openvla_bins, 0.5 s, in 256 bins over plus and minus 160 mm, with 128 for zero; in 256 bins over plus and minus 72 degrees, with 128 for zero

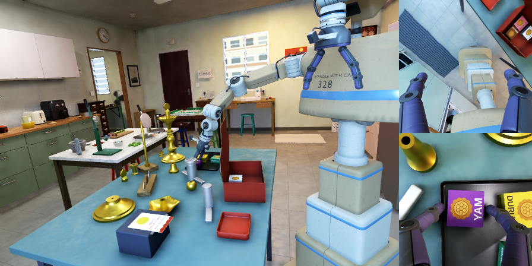R -18 164 1281, -31 88 37, 40 -24 89, 70, tips 0 -44 146, 0 43 147. L 364 -135 636, 9 97 23, -48 -16 86, 126, tips 0 75 146, 0 -74 147. Base. Camera 1277, -9 -97 -23

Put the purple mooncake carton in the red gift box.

128 129 129 128 128 128 123 128 132 128 128 124 128 128 128 128 128 128 128 255 128 128 128 128 128 128 128 128 128
